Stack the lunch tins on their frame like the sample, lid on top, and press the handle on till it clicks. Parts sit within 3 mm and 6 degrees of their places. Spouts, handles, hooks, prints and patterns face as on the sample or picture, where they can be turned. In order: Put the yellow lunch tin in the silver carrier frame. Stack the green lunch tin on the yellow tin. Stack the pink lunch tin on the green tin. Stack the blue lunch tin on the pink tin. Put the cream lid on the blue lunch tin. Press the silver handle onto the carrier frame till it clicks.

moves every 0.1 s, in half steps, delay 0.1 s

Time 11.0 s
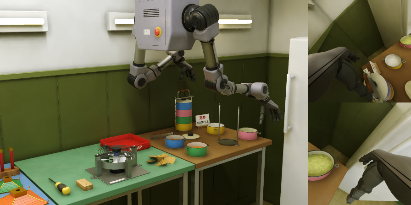C511 R661631756500600500579500561096t515488623i526605624m505606625r484606622l460602603e577564697 L552582829500600500421500439096t515512623i526395624m505394625r484394622l460398603e476571771

hold
R492504489500496500500 L507502490497500496500
R478508472500488500500 L518504473493500492500
R461516448500478500500 L533506451486498487500
R448522433500470500500 L545506435479498483500
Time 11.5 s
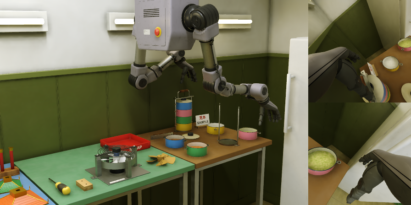C511 R657632752500600500575500566096t515488623i526605624m505606625r484606622l460602603e575566694 L555582825504600496421501439096t515512623i526395624m505394625r484394622l460398603e477572768

R444526424500466500500 L548502428478498481500
R444528417500466500500 L551496427479498479500
R461526415499466502500 L543494439482498482500
R485526413499464502500 L530494457485500486500
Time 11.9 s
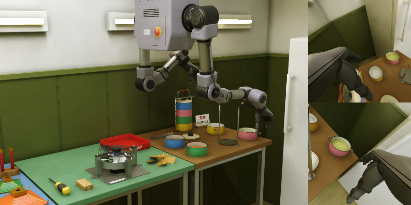C511 R645638735501600500556500583096t515488623i526605624m505606625r484606622l460602603e565572678 L566582809519596481422503437096t515512623i526395624m505394625r484394622l460398603e488574753

R506526410502464501500 L519496476491500491500
R521526406502464501500 L507498490
R533530405499466502500
R533534414499470502500
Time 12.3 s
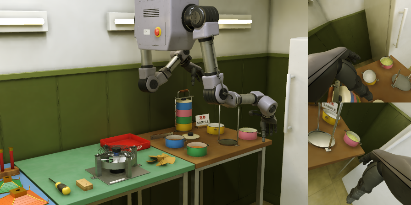C511 R647643715501600500531500595096t515488623i526605624m505606625r484606622l460602603e571573659 L569581804524594475422503437096t515512623i526395624m505394625r484394622l460398603e492574746

R524538436500476500500
R514538462500486500500
R505530485
R502514496
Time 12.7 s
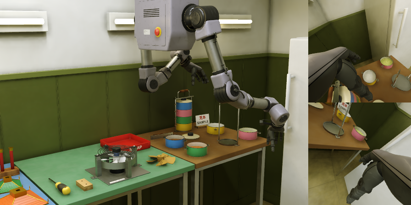C511 R652651703500600500517500599096t515488623i526605624m505606625r484606622l460602603e582570651 L569581804524594475422503437096t515512623i526395624m505394625r484394622l460398603e492574746

R500504500500500500500
hold
hold
R500494500 L500494500
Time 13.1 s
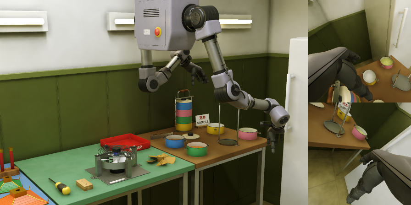C511 R652652703500600500516500599096t515488623i526605624m505606625r484606622l460602603e583570652 L569581804524594475422503437096t515512623i526395624m505394625r484394622l460398603e492574746

R500480500e501482498 L500480500e499482502
R500464500e500464500 L500464500e499464502
R500454500e500456500 L500456500e499456502
R500454500e499458497 L500456500e502458501
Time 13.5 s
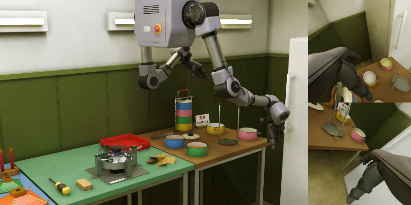C511 R652646703500600500517500599096t515488623i526605624m505606625r484606622l460602603e582566651 L569575804524594475422503437096t515512623i526395624m505394625r484394622l460398603e493570746

R500464500e502460501 L500462500e498460499
R500476500e505466504 L500476500e496468498
hold
hold
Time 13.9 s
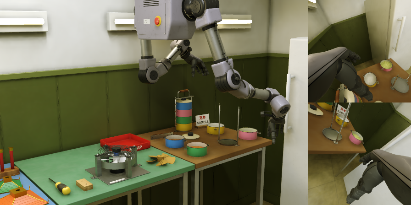C511 R652640703500600500516500599096t515488623i526605624m505606625r484606622l460602603e583557651 L569569804524594475422503437096t515512623i526395624m505394625r484394622l460398603e492562746

hold
hold
hold
B500499501
B500498505
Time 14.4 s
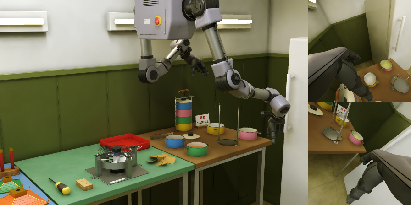C511 R652640703500600500516500599096t515488623i526605624m505606625r484606622l460602603e583557652 L569569804524594475422503437096t515512623i526395624m505394625r484394622l460398603e492562746

B499495512
B499492519
B498489525
B498487532
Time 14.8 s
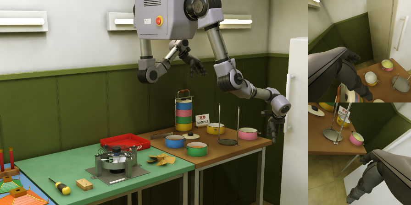C511 R653640706500600500512500599096t515488623i526605624m505606625r484606622l460602603e585557652 L566569804525594476425503434096t515512623i526395624m505394625r484394622l460398603e492562744

B498484538
B498482543
B498479550
B497477555
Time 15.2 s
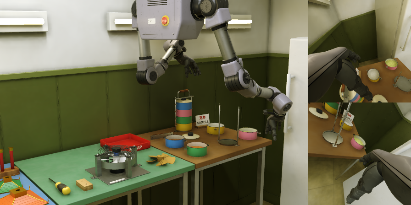C511 R655640717500600500500500600096t515488623i526605624m505606625r484606622l460602603e594557654 L557569803528594480434503425096t515512623i526395624m505394625r484394622l460398603e491562735

B497475560
B497474563
B498472568
B497470572
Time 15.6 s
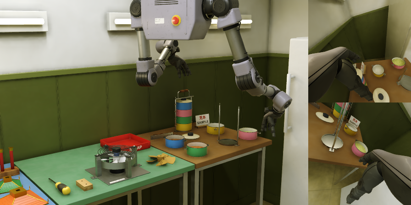C511 R656640733500600500481500598096t515488623i526605624m505606625r484606622l460602603e607557660 L543569800531594485449503414096t515512623i526395624m505394625r484394622l460398603e491562721

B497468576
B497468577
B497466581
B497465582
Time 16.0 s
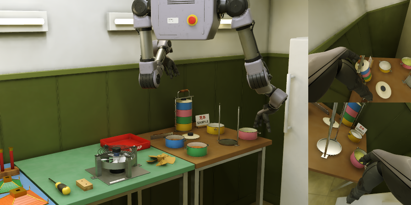C511 R652640754500600500459500591096t515488623i526605624m505606625r484606622l460602603e621557671 L528569792534594493470503405096t515512623i526395624m505394625r484394622l460398603e494562703

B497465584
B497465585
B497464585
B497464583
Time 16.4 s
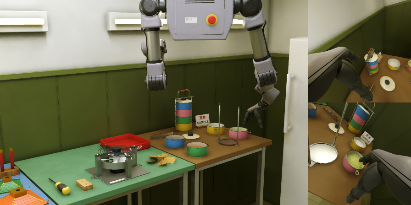C511 R643640774500600500437500578096t515488623i526605624m505606625r484606622l460602603e634557686 L513569780534594502496503400096t515512623i526395624m505394625r484394622l460398603e503562686

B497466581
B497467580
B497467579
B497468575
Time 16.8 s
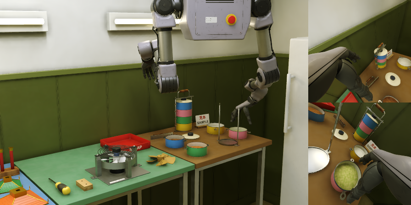C511 R630640792500600500420500559096t515488623i526605624m505606625r484606622l460602603e643557705 L502569764533594510521503402096t515512623i526395624m505394625r484394622l460398603e517562671

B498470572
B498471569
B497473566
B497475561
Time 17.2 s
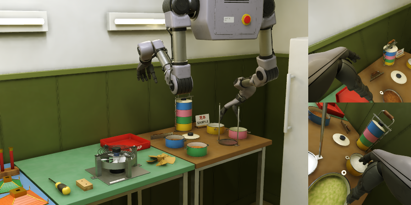C511 R615640804500600500409500540096t515488623i526605624m505606625r484606622l460602603e647557722 L496569749530594517542503409096t515512623i526395624m505394625r484394622l460398603e531562661

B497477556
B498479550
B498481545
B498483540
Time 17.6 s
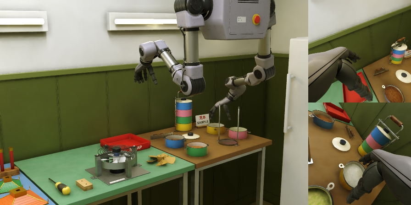C511 R602640810500600500403500525096t515488623i526605624m505606625r484606622l460602603e647557736 L494569737527594522556503418096t515512623i526395624m505394625r484394622l460398603e544562655

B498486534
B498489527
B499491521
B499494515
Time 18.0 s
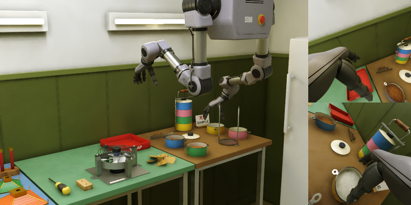C511 R593640813500600500401500515096t515488623i526605624m505606625r484606622l460602603e646557744 L494569729524594524564503423096t515512623i526395624m505394625r484394622l460398603e552562653

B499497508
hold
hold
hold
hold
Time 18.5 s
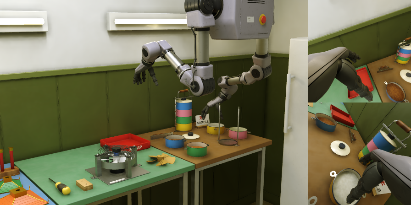C511 R592640814500600500401500513096t515488623i526605624m505606625r484606622l460602603e645557747 L494569728524594525566503425096t515512623i526395624m505394625r484394622l460398603e554562653

R516500494500504500500
R527500491500506500500
R521500493500504500500
R507500499
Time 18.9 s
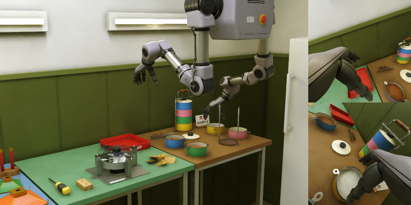C511 R595640812500600500401500516096t515488623i526605624m505606625r484606622l460602603e649557745 L494569728524594525566503425096t515512623i526395624m505394625r484394622l460398603e554562653

hold
hold
hold
Rt500497499i501505498m500502499
Rt500488495i502514493m500510495r499505497l500502499
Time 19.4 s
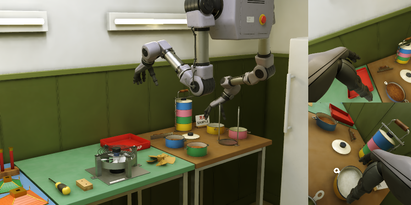C511 R596640813500600500401500516096t515488623i526606624m505606625r484606622l460602603e650557745 L494569728524594525566503425096t515512623i526395624m505394625r484394622l460398603e554562653

Rt500480488i502522485m500515490r499513492l498509494
Rt500479486i502521483m500521484r498521485l496517486
Rt500486489i502514487m500514488r498521484l496518483
Rt500493494i501507492m500512490
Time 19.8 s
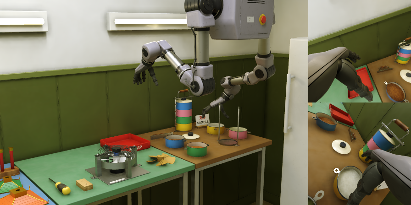C511 R596640813500600500401500516096t515466611i528628609m505625612r482623611l457615594e650557745 L494569728524594525566503425096t515512623i526395624m505394625r484394622l460398603e554562653

Rm500506495r499506494l499505494
Rl499504495
R500502500t500500499i500497502m500498502r500497502l501497503
R500518500t500503502i499494506m500493506r501494506l501495506
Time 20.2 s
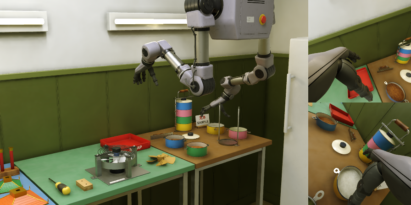C511 R596640813500600500401500516096t515463607i529632604m505633605r481632602l456623585e650557745 L494569728524594525566503425096t515512623i526395624m505394625r484394622l460398603e554562653

R500536500t500507505i499491509m500490509r501491509l501496505
R498548499t500506504i499495505m500495505r500496504l501497504
R500552500t500504504i499495504m500495504r501495504
R500546500t500503504i500496502m500497502
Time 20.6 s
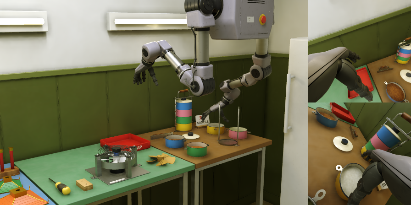C511 R595648812500600500401500516096t515468611i528624612m505625614r482625610l457617592e645557747 L494569728524594525566503425096t515512623i526395624m505394625r484394622l460398603e554562653

R500536500i500496502
R500518500t500508503i500494503m500497501
Rt500500501i500500501m500500501
Rt500503502i500501500m500499501
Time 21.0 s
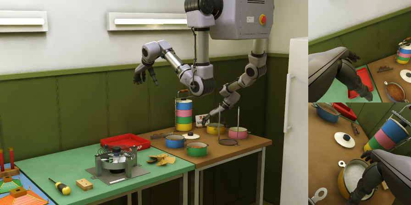C511 R595654813500600500401500516096t515473615i527618616m505621616r482622612l457616593e640556751 L494569728524594525566503425096t515512623i526395624m505394625r484394622l460398603e554562653

Rt500503503i501500500m500499501
Rt500501501i500497503m500497504r500497503
Rt501509504i499493503m500493503r501491504
Rt502514506i499491504m500490503r501491504
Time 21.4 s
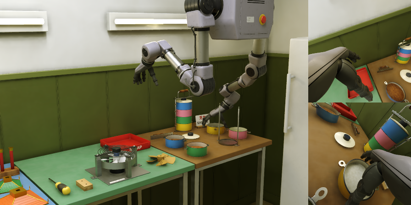C511 R596654813500600500401500516096t515476618i527618617m505619618r482620613l457616593e640556751 L494569728524594525566503425096t515512623i526395624m505394625r484394622l460398603e554562653

Rt502513505i499491504m500490503r501491504
Rt501508502i499491503m500491502r501491503
R498502499t500505501i499490503m500491502r501490503
R498502499t500503500i499490502m500490501r501490502
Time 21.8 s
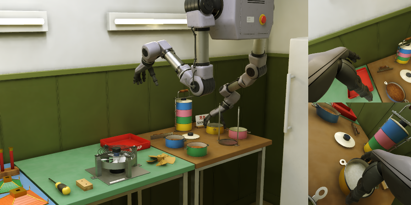C511 R596654813500600500401500516096t517486622i526607621m505609621r484607618l457616593e640556751 L494569728524594525566503425096t515512623i526395624m505394625r484394622l460398603e554562653

Rt500502500i499490502m500490501r501490502
Ri499490502m500490501r501490501
Ri499490502m500491501r501490501
Ri499490501m500491501r501490501
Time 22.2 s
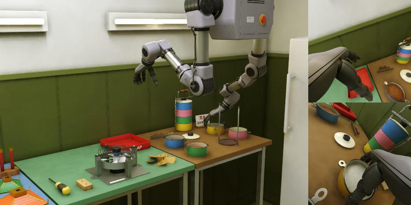C511 R595654812499600500401499516096t518483621i526601623m505603622r485598620l457616593e640556751 L494569728524594525566503425096t515512623i526395624m505394625r484394622l460398603e554562653

Rm500492501
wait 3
R503502499
hold
hold
R503480499
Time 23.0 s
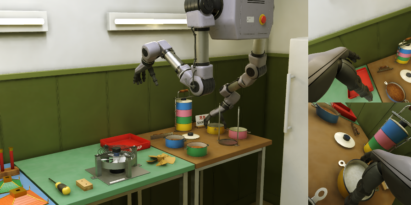C511 R595654812499600500401499516096t518483620i525600622m505602622r485596620l457616593e640556751 L494569728524594525566503425096t515512623i526395624m505394625r484394622l460398603e554562653

R503454499
R499424502
R498404504
R499394502
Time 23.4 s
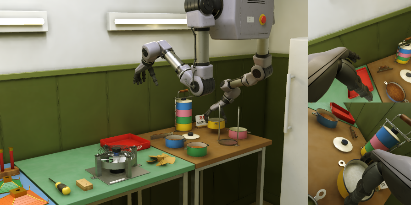C511 R596642812500600500401500516096t519483620i525600622m505602623r485596621l457616593e647557746 L494569728524594525566503425096t515512623i526395624m505394625r484394622l460398603e554562653

R499396502
R498394499
R501396494500498500500
R504402473500488500500
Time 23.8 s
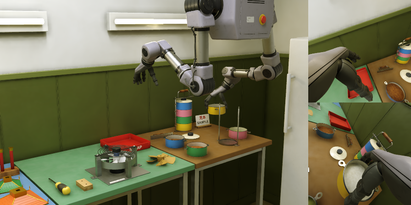C511 R596619812500600501401500516096t519482620i525599622m505602623r485596621l457616593e659556742 L494569728524594525566503425096t515512623i526395624m505394625r484394622l460398603e554562653

R508414453497480501500
R513432433497472501500
R515444418499466502500
R516450412499464502500
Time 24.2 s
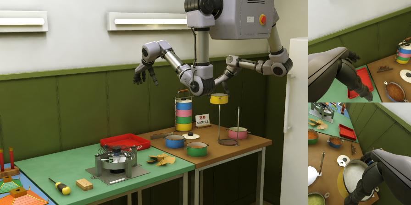C511 R598602800500600500400500499096t519482620i525599622m505602623r485596621l457616593e672551741 L494569728524594525566503425096t515512623i526395624m505394625r484394622l460398603e554562653

R517452415497462501500
R518452413498462499500
R516454412500464500500
R514452411499464502500
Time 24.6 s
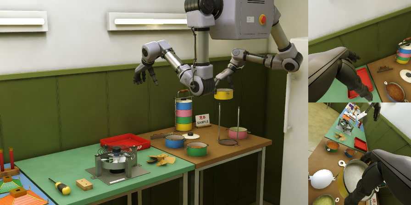C511 R602591781500600501404500472096t519482620i525599622m505602623r485596621l457616593e684544738 L494569728524594525566503425096t515512623i526395624m505394625r484394622l460398603e554562653

R517454415497464501500
R517462419497462501500
R513476426497464501500
R508514453499466502500
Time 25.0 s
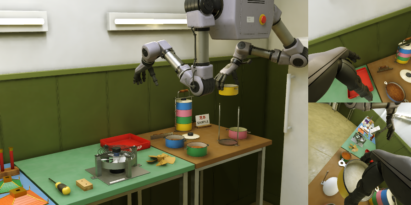C511 R606583762500600500415500447096t519482620i525599622m505602623r485596621l457616593e692538735 L494569728524594525566503425096t515512623i526395624m505394625r484394622l460398603e554562653

R503548475499470502500
R499556488497480501500
R499546497
R500524500500498500500
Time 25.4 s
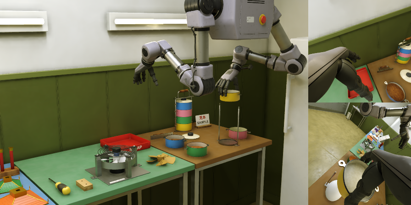C511 R606591757499600499427499432096t519482620i525599622m505602623r485596621l457616593e684546725 L494569728524594525566503425096t515512623i526395624m505394625r484394622l460398603e554562653

R500508500
hold
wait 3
R497496501
R496496503
